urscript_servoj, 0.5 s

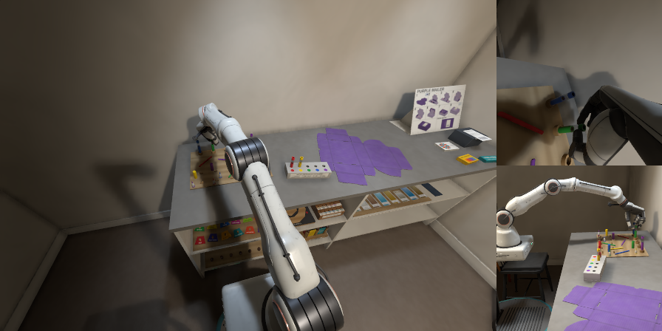R joints -10 55 50 -16 40 -33, 917 135 883, 16 -30 -94, 87 50 -1, 3, tips 24 47 155, 26 81 157, 9 62 105, -14 57 94, -30 56 85. Torso joints 448. Base. Camera 23 137 1519, 70 -17 -69, -24 -97 0
servoj([-0.1784, 0.9653, 0.8683, -0.2787, 0.6932, -0.5836])
rq_move(249)
set_thumb([0.024, 0.047, 0.155])
set_index([0.026, 0.081, 0.157])
set_middle([0.009, 0.062, 0.105])
set_ring([-0.014, 0.057, 0.094])
set_little([-0.030, 0.056, 0.085])
set_torso([0.448])
set_base([0.000, 0.000, 0.0000])

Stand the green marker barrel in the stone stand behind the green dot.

servoj([-0.1780, 0.9535, 0.8375, -0.2863, 0.7431, -0.6052])
rq_move(254)
set_thumb([0.025, 0.054, 0.152])
set_index([0.027, 0.075, 0.154])
set_middle([0.009, 0.062, 0.097])
set_ring([-0.014, 0.058, 0.086])
set_little([-0.029, 0.057, 0.079])
